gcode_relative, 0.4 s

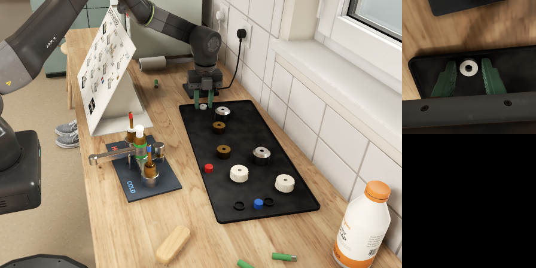R 699 150 17, 0 0 -100, 99 -12 0, 35. Base. Camera 299 -918 670, 29 78 -56, 95 -32 4

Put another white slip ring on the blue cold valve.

G91 G1 X0.0 Y0.0 Z0.0 A0.0 B0.0 C0.0 S0.3
